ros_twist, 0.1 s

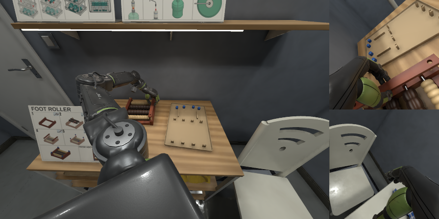R 454 -187 381, 0 0 -100, 100 0 0, 96, tips 15 -12 123, 21 106 124, 4 106 125, -13 107 122, -28 104 102. L 273 662 98, 0 0 -100, -87 48 0, 17, tips 15 -29 124, 24 -61 126, 7 -62 125, -10 -43 56, -22 -42 51. Base. Head 62 42. Camera 60 76 600, 35 65 -67, 88 -47 0

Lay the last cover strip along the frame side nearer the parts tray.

right_twist: {linear: {x: 0.000, y: 0.000, z: 0.000}, angular: {x: 0.00, y: 0.00, z: 0.00}}
right_gripper: {position: 0.096}
right_thumb: {thumb_x: 0.000, thumb_y: 0.000, thumb_z: 0.000}
right_index: {index_x: 0.000, index_y: 0.000, index_z: 0.000}
right_middle: {middle_x: 0.000, middle_y: 0.000, middle_z: 0.000}
right_ring: {ring_x: 0.000, ring_y: 0.000, ring_z: 0.000}
right_little: {little_x: 0.000, little_y: 0.000, little_z: 0.000}
left_twist: {linear: {x: 0.004, y: 0.009, z: -0.042}, angular: {x: -0.01, y: 0.00, z: 0.13}}
left_gripper: {position: 0.002}
left_thumb: {thumb_x: 0.000, thumb_y: 0.000, thumb_z: 0.000}
left_index: {index_x: 0.000, index_y: 0.000, index_z: 0.000}
left_middle: {middle_x: 0.000, middle_y: 0.000, middle_z: 0.000}
left_ring: {ring_x: 0.000, ring_y: 0.000, ring_z: 0.000}
left_little: {little_x: 0.000, little_y: 0.000, little_z: 0.000}
cmd_vel: {linear: {x: 0.000, y: 0.000}, angular: {z: 0.00}}
head: {pan: 0.00, tilt: 0.00}
